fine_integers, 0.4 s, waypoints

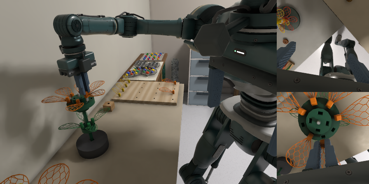R 549 -171 262, 0 0 -100, -77 -63 0, 10. L 312 236 345, 0 0 -100, -1 -100 0, 110. Base. Camera 512 404 518, -23 -86 -46, -95 30 -9
54883,-17056,26163,28384,-13433,56,955,31177,23599,34480,31389,-119,33,11000,0,0,0

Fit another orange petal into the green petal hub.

55018,-17296,25926,28540,-13527,-233,705,31193,23608,34484,31419,1,2,11000,-24,-6,-2
